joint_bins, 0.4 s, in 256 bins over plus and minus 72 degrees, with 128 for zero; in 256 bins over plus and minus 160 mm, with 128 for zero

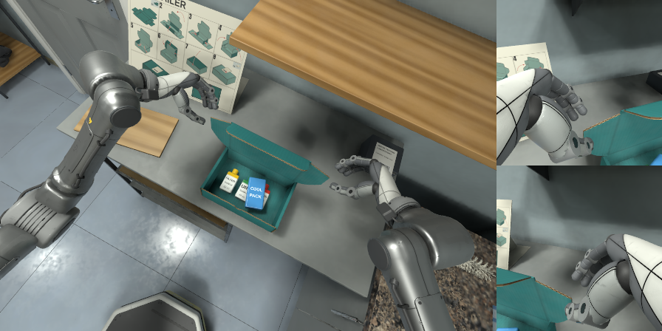R joints 69 62 -61 86 86 -39 48, 813 -244 228, 6 58 -81, 100 2 9, 34, tips 14 25 134, 24 76 135, 6 76 135, -11 77 131. L joints 53 19 -6 87 40 -80 40, 809 127 227, 7 -57 -82, -100 0 -9, 34, tips 14 -25 134, 25 -76 136, 7 -76 135, -11 -77 131. Torso joints 773. Base. Camera 502 -82 738, 40 8 -91, 45 -89 12

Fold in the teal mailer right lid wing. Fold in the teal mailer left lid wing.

128 126 127 128 127 128 129 76 128 131 128 128 126 128 128 126 128 128 126 128 128 127 127 126 127 129 128 75 128 126 128 128 131 128 128 130 128 128 131 128 128 128 128 128
